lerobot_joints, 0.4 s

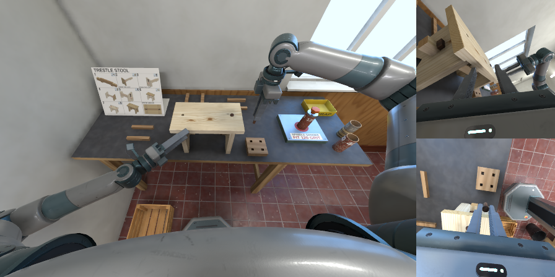R joints 87 49 -82 115 91 -96 -19, 549 -248 268, 0 1 -100, -100 10 0, 18. L joints 19 54 -60 133 134 19 157, 498 71 226, 66 -75 0, -26 -23 94, 50. Torso joints 837. Base. Head -4 54. Camera 128 -6 702, 58 -4 -81, -7 -100 0
{"right_j1.pos": 87.3, "right_j2.pos": 48.8, "right_j3.pos": -81.9, "right_j4.pos": 114.6, "right_j5.pos": 90.6, "right_j6.pos": -95.7, "right_j7.pos": -18.6, "right_grip.pos": 14, "left_j1.pos": 18.6, "left_j2.pos": 53.6, "left_j3.pos": -59.5, "left_j4.pos": 132.8, "left_j5.pos": 134.1, "left_j6.pos": 18.7, "left_j7.pos": 156.7, "left_grip.pos": 39, "t1.pos": 836.5, "forward.pos": 0.0, "left.pos": 0.0, "turn_left.pos": 0.0, "pan.pos": -4.0, "tilt.pos": 54.0}

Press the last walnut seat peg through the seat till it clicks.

{"right_j1.pos": 92.6, "right_j2.pos": 33.3, "right_j3.pos": -81.0, "right_j4.pos": 106.4, "right_j5.pos": 94.8, "right_j6.pos": -99.0, "right_j7.pos": -10.7, "right_grip.pos": 0, "left_j1.pos": 18.6, "left_j2.pos": 53.5, "left_j3.pos": -59.5, "left_j4.pos": 132.8, "left_j5.pos": 134.1, "left_j6.pos": 18.7, "left_j7.pos": 156.7, "left_grip.pos": 39, "t1.pos": 837.1, "forward.pos": 0.1, "left.pos": 0.0, "turn_left.pos": 0.0, "pan.pos": -3.9, "tilt.pos": 53.9}
